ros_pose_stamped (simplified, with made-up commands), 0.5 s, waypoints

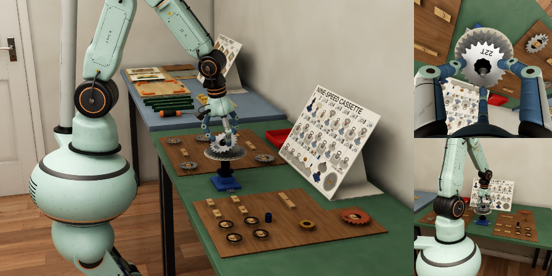R 349 -148 164, 18 4 -98, 17 98 7, 65, tips 0 -42 146, 33 19 146, -36 21 147. Base. Camera -362 -1550 718, 40 86 -33, 91 -42 -1
pose: {position: {x: 0.3493, y: -0.1481, z: 0.1643}, orientation: {x: 0.089, y: 0.992, z: 0.028, w: 0.089}}
gripper: {position: 0.0653}
thumb: {thumb_x: 0.0000, thumb_y: -0.0422, thumb_z: 0.1458}
index: {index_x: 0.0331, index_y: 0.0190, index_z: 0.1459}
middle: {middle_x: -0.0359, middle_y: 0.0211, middle_z: 0.1465}
base: {forward: 0.0000, left: 0.0000, turn_left: 0.000}

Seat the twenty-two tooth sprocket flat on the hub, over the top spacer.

pose: {position: {x: 0.3484, y: -0.1481, z: 0.1644}, orientation: {x: 0.089, y: 0.992, z: 0.028, w: 0.089}}
gripper: {position: 0.0441}
thumb: {thumb_x: 0.0000, thumb_y: -0.0383, thumb_z: 0.1460}
index: {index_x: 0.0295, index_y: 0.0176, index_z: 0.1459}
middle: {middle_x: -0.0303, middle_y: 0.0174, middle_z: 0.1455}
base: {forward: -0.0001, left: 0.0000, turn_left: 0.000}
